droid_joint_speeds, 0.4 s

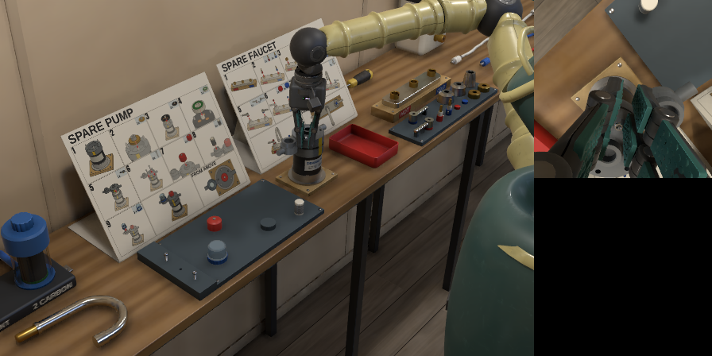R joints 138 54 56 113 -64 -86 -59, 641 -274 1018, 1 0 -100, 94 33 0, 13. Torso joints 485. Camera 28 1120 1910, 38 -74 -55, -89 -46 0

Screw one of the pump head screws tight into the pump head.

[-0.02, -0.01, -0.01, -0.07, -0.01, -0.01, -0.24, 0.89, 0.000]
